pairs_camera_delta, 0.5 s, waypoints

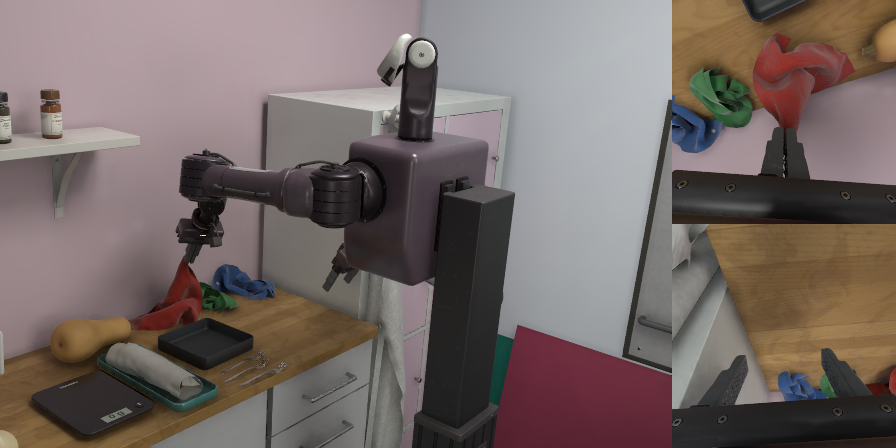R 5 159 2009, -43 72 54, -64 18 -75, 80. L -387 90 1947, -39 73 57, -86 -7 -51, 2. Base. Camera 1708, 6 -96 -27

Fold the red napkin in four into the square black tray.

R: position x=+0 y=+0 z=+0 rotation rx=-0.4 ry=+0.2 rz=+0.0 grip=+1 | L: position x=+10 y=-69 z=-23 rotation rx=-2.5 ry=+10.5 rz=+8.0 grip=+1 | base forward=+0 left=+0 turn_left=+0.0
